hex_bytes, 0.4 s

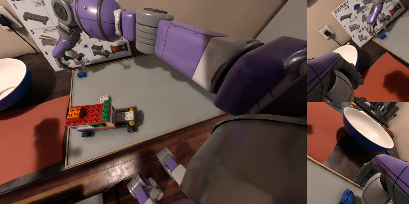R -363 343 375, 0 100 0, -97 0 -23, 45, tips 15 17 125, 24 77 125, 6 77 126, -10 40 66. L -487 228 33, 0 100 0, 19 0 -98, 24, tips 15 -27 124, 24 -67 126, 7 -66 125, -10 -40 66. Base. Head -41 61. Camera 404, 0 87 48, 100 0 0

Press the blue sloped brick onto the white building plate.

80880C9607F681A7E4891800800800800800800800800800800800800800800800800800800BEE800800800800800800800800800800800800800800800800800
